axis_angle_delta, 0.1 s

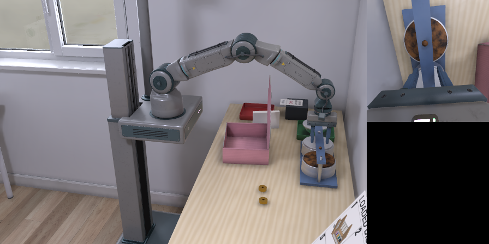R 721 -12 119, 0 -1 -100, -100 -3 0, 48. Base. Camera 634 -1629 958, -27 86 -43, 96 27 -5

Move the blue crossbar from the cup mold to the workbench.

position: 0.0 0.0 0.0; gripper: 0.8
base: 0.0 0.0 0.0
